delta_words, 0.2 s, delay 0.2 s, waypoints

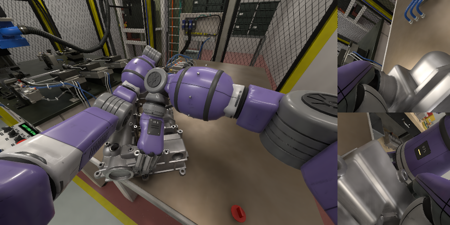R -71 324 182, -42 91 -6, 18 2 -98, 32, tips 16 28 123, 21 75 126, 4 75 126, -13 75 122. L -142 312 627, -33 94 -4, 16 1 -99, 58, tips 16 -13 126, 21 -85 125, 4 -86 125, -12 -86 122. Base. Head 26 39. Camera 1278, 0 63 78, 100 0 0

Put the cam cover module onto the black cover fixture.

R left 1 away 10 tipaway 1 cw 1 tipleft 1 close 15t505539481i499468490m501482494r501492498 L right 2 down 1 near 10 tipnear 1 close 14t502463493i499530495m500518497r500506500 B500500501
